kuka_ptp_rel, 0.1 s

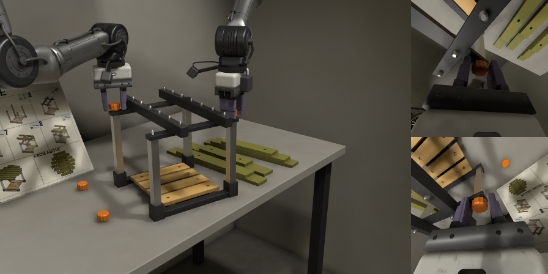R joints 9 -5 -122 97 10 -97 -41, -95 98 974, 0 0 -100, -27 -96 0, 35. L joints -40 52 -23 124 20 -66 79, 116 328 973, 0 0 -100, -56 83 0, 35. Torso joints 652. Base. Camera 1052 -291 1317, -81 47 -35, 50 86 -1

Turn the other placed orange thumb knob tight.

R: PTP_REL {A1 0.44, A2 -0.17, A3 -0.37, A4 0.08, A5 0.31, A6 0.25, A7 -1.64}
R: GRIP(18.8)
L: PTP_REL {A1 -0.25, A2 -0.25, A3 0.47, A4 0.01, A5 0.17, A6 -0.10, A7 1.20}
L: GRIP(18.7)
